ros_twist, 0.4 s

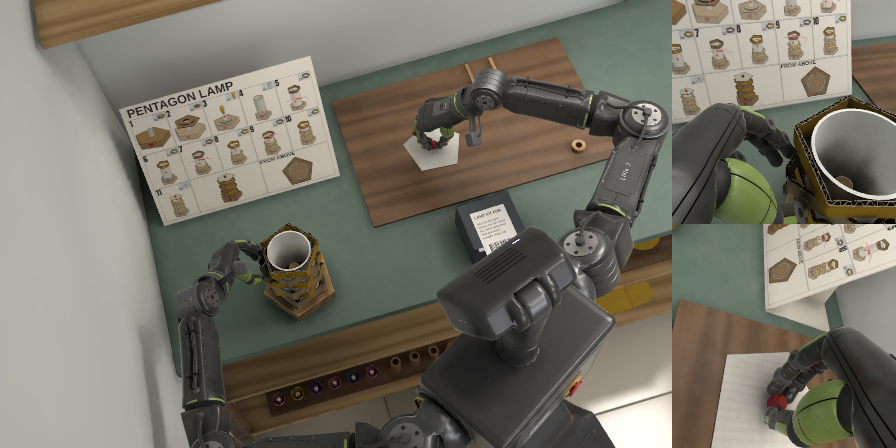R 491 -342 130, 1 -1 -100, 83 56 0, 8, tips 15 35 125, 24 57 126, 6 59 126, -10 41 60, -21 40 54. L 551 119 155, -25 -52 -82, -90 43 1, 38, tips 15 -20 124, 24 -73 126, 6 -73 125, -10 -40 66, -22 -39 60. Base. Camera -182 429 1740, 38 -27 -88, -71 -70 -9

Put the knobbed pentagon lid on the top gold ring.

right_twist: {linear: {x: 0.012, y: 0.213, z: 0.130}, angular: {x: 0.00, y: 0.01, z: 0.19}}
right_gripper: {position: 0.000}
right_thumb: {thumb_x: 0.000, thumb_y: 0.000, thumb_z: 0.000}
right_index: {index_x: 0.000, index_y: 0.000, index_z: 0.000}
right_middle: {middle_x: 0.000, middle_y: 0.000, middle_z: 0.000}
right_ring: {ring_x: -0.002, ring_y: 0.002, ring_z: -0.002}
right_little: {little_x: 0.000, little_y: 0.000, little_z: 0.000}
left_twist: {linear: {x: 0.000, y: 0.000, z: 0.000}, angular: {x: 0.00, y: 0.00, z: 0.00}}
left_gripper: {position: 0.038}
left_thumb: {thumb_x: 0.000, thumb_y: 0.000, thumb_z: 0.000}
left_index: {index_x: 0.000, index_y: 0.000, index_z: 0.000}
left_middle: {middle_x: 0.000, middle_y: 0.000, middle_z: 0.000}
left_ring: {ring_x: 0.000, ring_y: 0.000, ring_z: 0.000}
left_little: {little_x: 0.000, little_y: 0.000, little_z: 0.000}
cmd_vel: {linear: {x: 0.000, y: 0.000}, angular: {z: 0.000}}
